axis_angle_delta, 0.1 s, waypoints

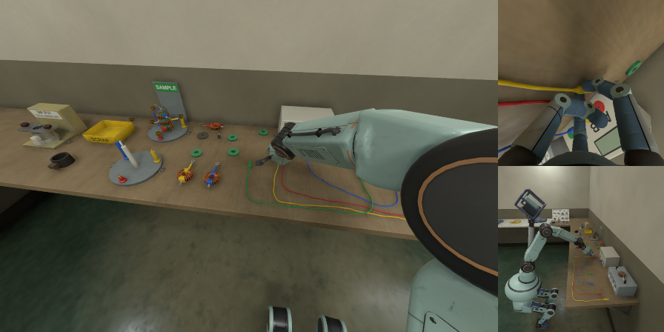R 627 181 829, 65 4 -76, 76 7 65, 18, tips 0 28 100, 12 4 142, -11 3 142. Base. Camera 100 222 1279, 70 11 -70, 15 -99 0

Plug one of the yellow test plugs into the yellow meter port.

position: -0.3 -0.6 1.9; rotation: 0.23 0.08 -0.97 0.8; gripper: 0.4; thumb: 0.0 0.0 0.0; index: -1.4 -0.3 -0.8; middle: 1.4 -0.2 -0.8
base: 0.0 0.0 0.0
